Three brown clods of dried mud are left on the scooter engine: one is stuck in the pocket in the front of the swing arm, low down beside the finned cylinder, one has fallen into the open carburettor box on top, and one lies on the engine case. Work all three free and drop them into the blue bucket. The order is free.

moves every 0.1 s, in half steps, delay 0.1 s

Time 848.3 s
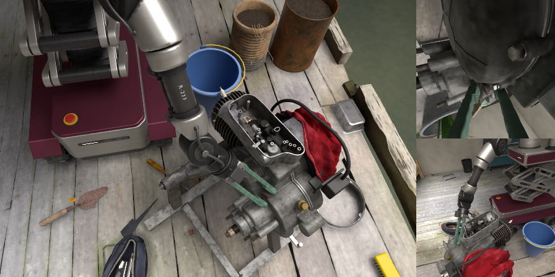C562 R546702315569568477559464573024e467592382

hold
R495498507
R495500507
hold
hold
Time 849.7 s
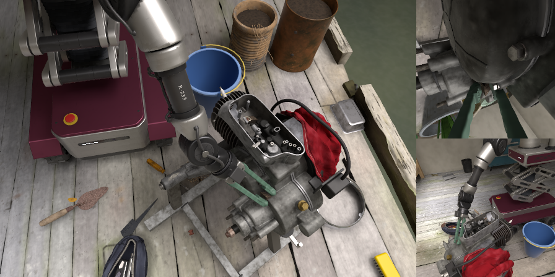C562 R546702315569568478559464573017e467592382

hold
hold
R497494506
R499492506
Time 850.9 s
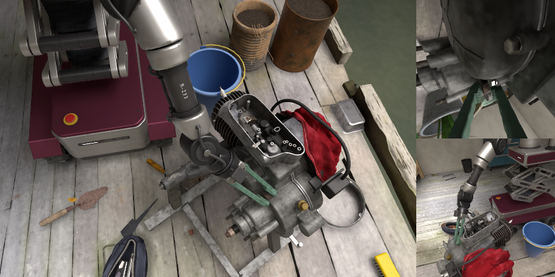C562 R547700314569568478559464573016e467590382

R497486506
R497486506
R497486506
R499488506
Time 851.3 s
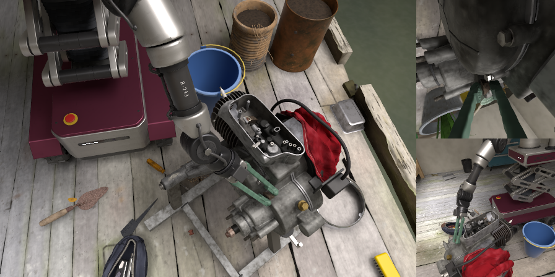C562 R547699314569568478559464573015e468589382

R499490506
hold
hold
hold
R473478505
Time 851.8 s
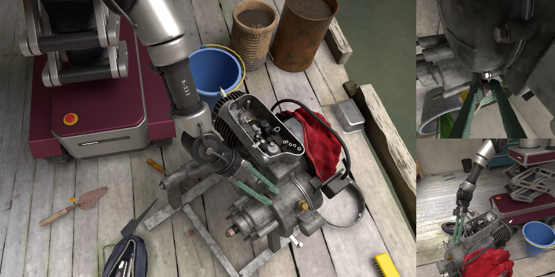C562 R548698314569569478559464573015e468588382

R451462503
R442454503
R446462508502502500500
R451466511510508500500
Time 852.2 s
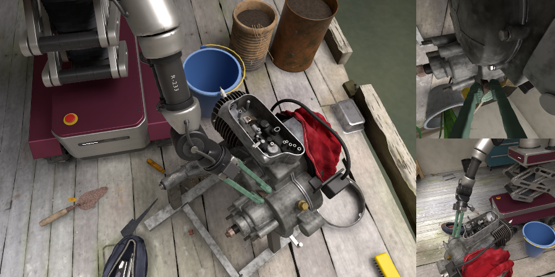C562 R538691314569568477559464572015e467574379

R457468514520516500500
R460470517528520501500
R462472519530522504500
R460474519530522504500
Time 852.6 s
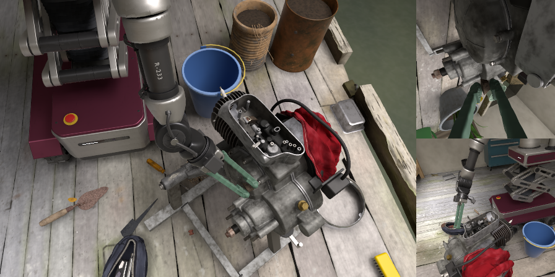C562 R530685316567571478566456560015e465565377

R460474517530522502500
R464474520530522502500
R465474524528522501500
R465476524528522501500
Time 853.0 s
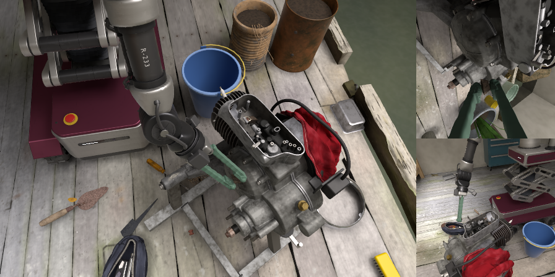C562 R522680319562576484576446537015e462554375

R467478526528522501500
R469482533530522504500
R470482539530522504500
R469484547528524505500
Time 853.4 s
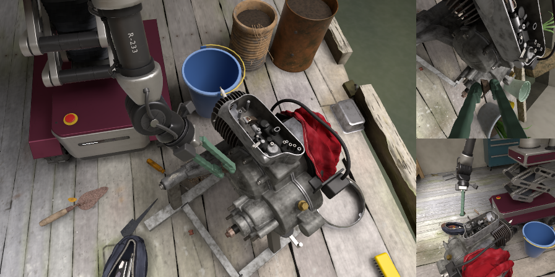C562 R515676324559580490581442511015e459546375

R469486559525524509500
R473490570525524509500
R478492575525524509500
R479496579527524509500
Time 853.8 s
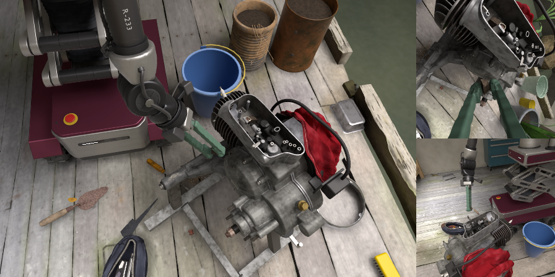C562 R508673336553584495583447484015e459537378

R479498579527524509500
R479498579525524509500
R481498582525524509500
R481496582525524509500
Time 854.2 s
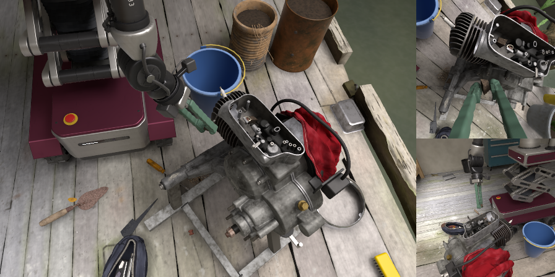C562 R504672354547588503580459457015e461530383

R479498581527526509500e510500510
R481498578527524509500
R483502580527524509500
R485506579525524509500
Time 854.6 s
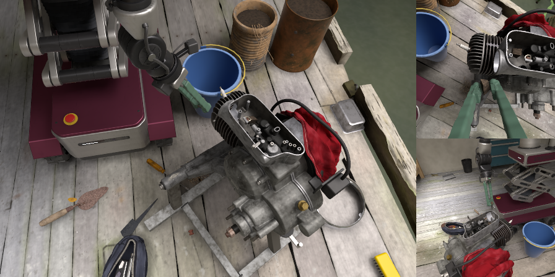C562 R500672371542590512572475435015e462527386

R490508577525524509500
R492512574525524509500
R496518577525526509500
R501526584522528510500e521536498
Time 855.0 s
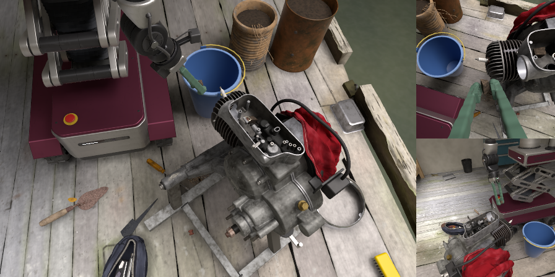C562 R498674385539590520561491421015e463527387

R503534590518528512500e533544508
R509544593516530511500e542554514
R515554592516530511500e546564517
R522560590514530511500e542570516
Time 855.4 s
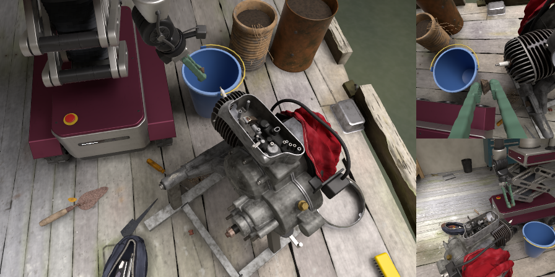C562 R500683406536590525539510409015e475537394

R525562584512528510500e536572515
R526562580514528511500e532574514
R526566580514530511500e528576511
R525570574512528510500e522582510
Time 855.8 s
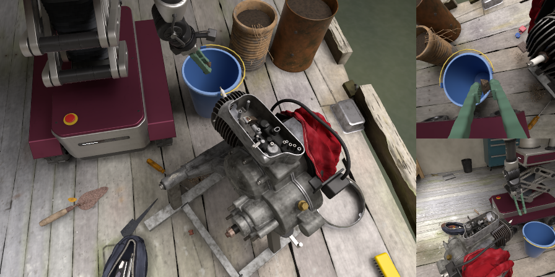C562 R505695421535590527520521404015e483548400

R522574567512524510500e517586509
R518572554507514505500e509582504
R514568543502506500500
R512570535
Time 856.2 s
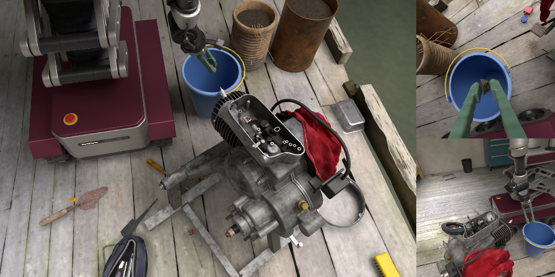C562 R510711435533590528502529404015e489565407

R511576530
R511576530
R509568528
R505542517
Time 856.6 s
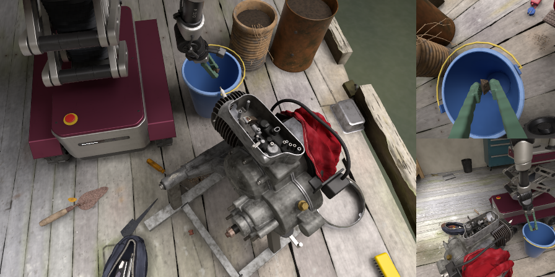C562 R513730443533590528502529404015e491585413

R501512506
hold
hold
R500498502500500500526
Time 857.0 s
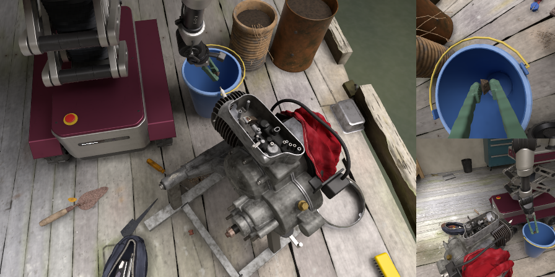C562 R514733444534590528502529404015e491587414

hold
hold
hold
hold
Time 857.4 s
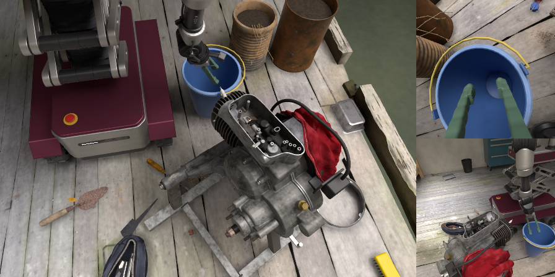C562 R514733444533590528502529404042e491587414

hold
hold
hold
R499500504
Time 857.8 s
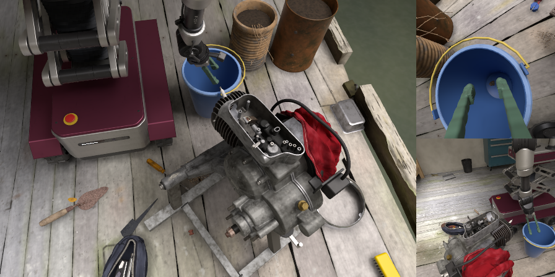C562 R514733444534590528502529404042e491587414

hold
hold
hold
R497456493500508500487e501462484
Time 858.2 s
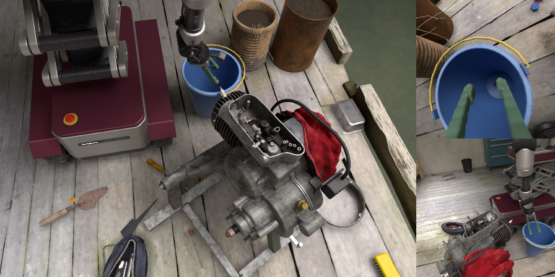C562 R514733444534590528502529404042e491587415

R497414485500516500500
R497398485500518500500
R497396483500518500500
R497400483500518502500
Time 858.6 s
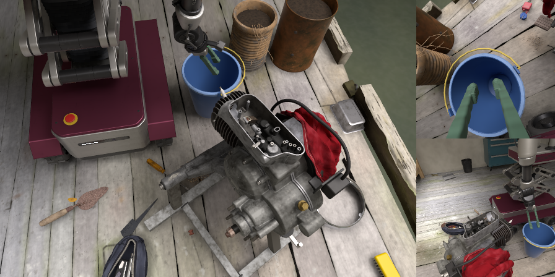C562 R513713440537590523489529405029e493567415

R497402481500518502500
R501402474500520500500
R504406466500520500500
R506410456500524502500e464414473
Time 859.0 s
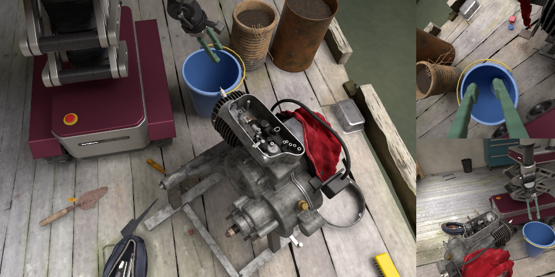C562 R514694435540590518477528407029e491551414

R510416449498528502500e462418475
R513420439496532501500e460424476
R515428434496534501500e459432478
R518432428495534503500e459440480
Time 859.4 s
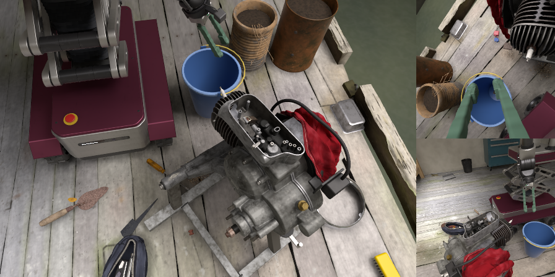C562 R516674420542591505454526415029e483527414

R520436424495534503500e461446482
R523444421496534501500e466460484
R522454417496534501500e474472485
R523470411493532503500e488492488
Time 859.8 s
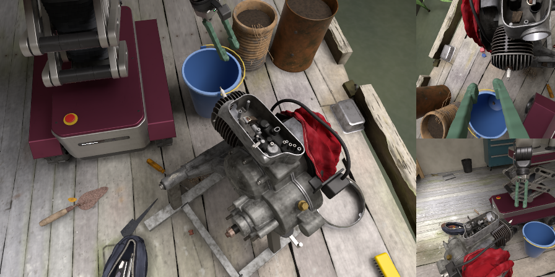C562 R521662403540591492433523429029e477516415

R524486405489530504500e503510493
R526502407489528506500
R526516407487526506500
R526524405487526504500
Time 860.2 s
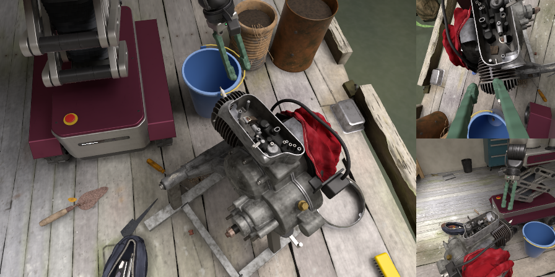C562 R526662381533592477419515444029e480519418

R523524413487524504500
R512514447
R505504485496504501500
hold
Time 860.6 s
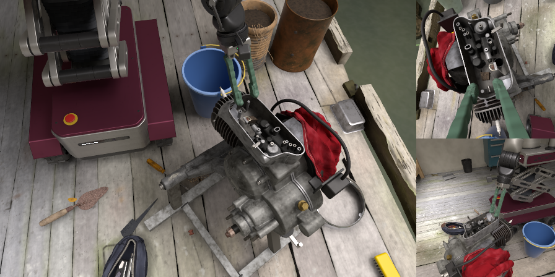C562 R529665368528591469413511453029e485526420

hold
R507520487
R513534476498500498500
R507528483
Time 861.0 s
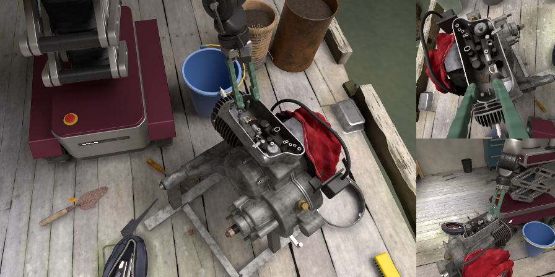C562 R531670366528591468413511453029e486530418

R503506496
hold
hold
R502506500
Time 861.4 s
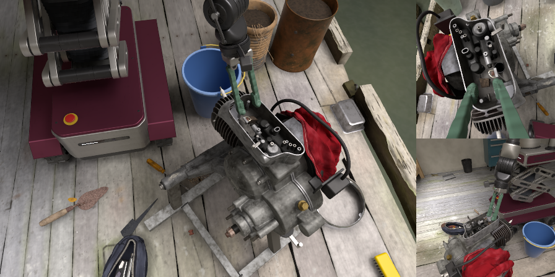C562 R531670365529590468413511452029e486531417

R504514499
R505518497
R505516497
R509522494
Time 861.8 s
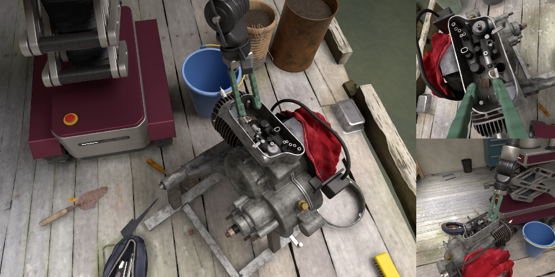C562 R532673365529590468413511453029e487534417

R510522492
R504510499
hold
hold
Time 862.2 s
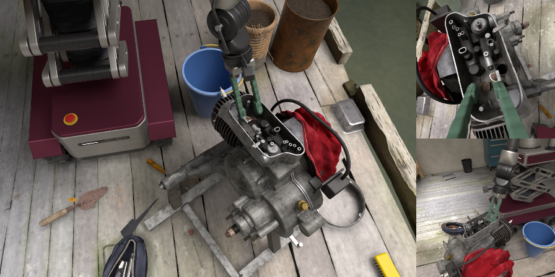C562 R533676363529590468413511452028e488537416

R504506501503498496500
R507512497505496495500
R509514496505496495500
R509512498503498496500
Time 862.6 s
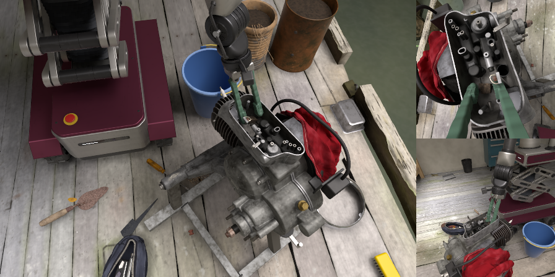C562 R534679362532590471414515451028e486539410

R508512500
R508514500500498498500
R510514500
R510514500
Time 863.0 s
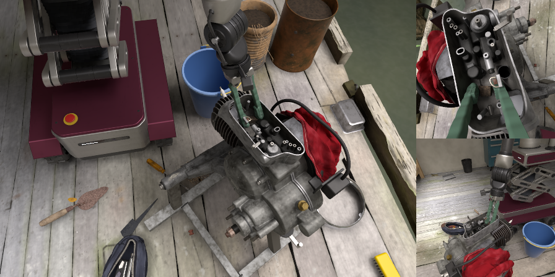C562 R535681361533590472415516451028e485541408

R510512500500500500500
hold
hold
R510510502500498500490
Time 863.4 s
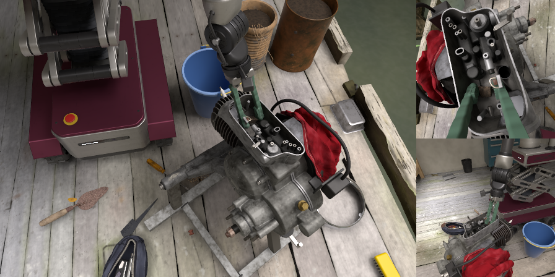C562 R535681361533590472414516451028e486541408

R510510502500498498490
R510510502500500498473
hold
hold
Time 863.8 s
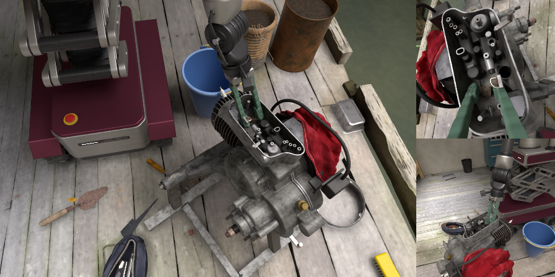C562 R535681361533590471414516451024e486541408

hold
R504512499499502506500
R504514499495506513500
R502514500493506517500
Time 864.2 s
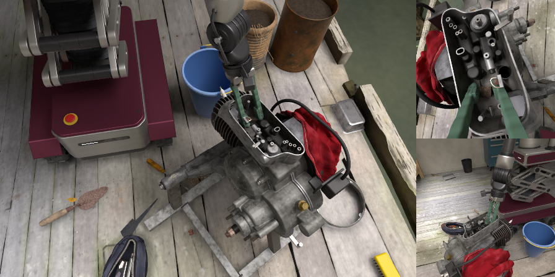C562 R535681361530590470413513452024e487542410

R502512500493506515500
R502510500493506513500
R502510502493508515500
R502508502488510520500
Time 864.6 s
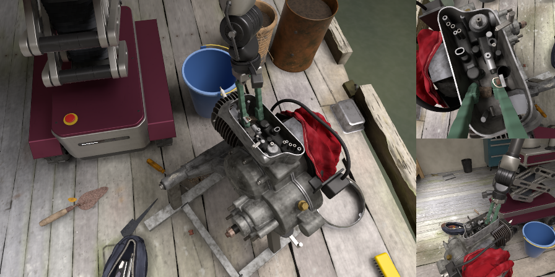C562 R535681361521592466411504455023e492544420

R501508504485514526500
hold
hold
hold
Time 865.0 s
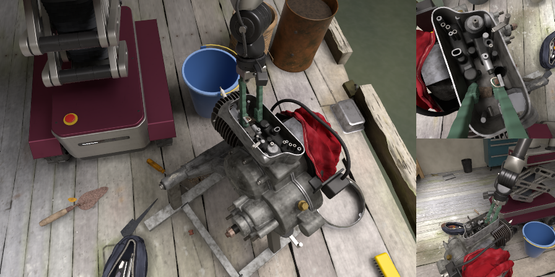C562 R534681360511592462409494460023e496548429

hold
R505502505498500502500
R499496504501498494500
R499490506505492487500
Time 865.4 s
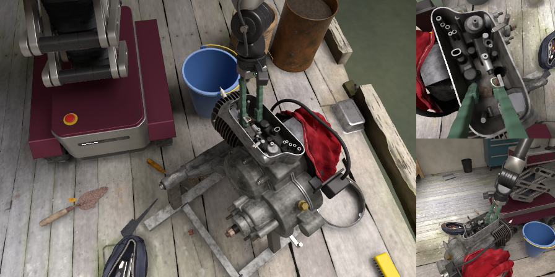C562 R534681360513592462409496459023e495547428

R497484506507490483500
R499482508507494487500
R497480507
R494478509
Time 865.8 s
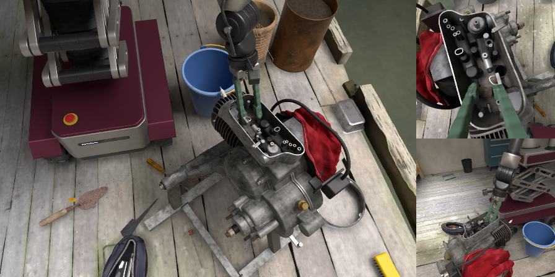C562 R534678362523591466411505455024e491540420

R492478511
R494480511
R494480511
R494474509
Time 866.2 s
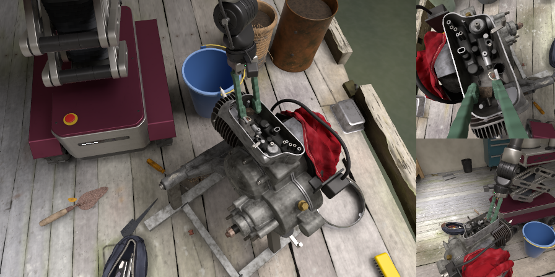C562 R532674364523592467411506455025e490536422

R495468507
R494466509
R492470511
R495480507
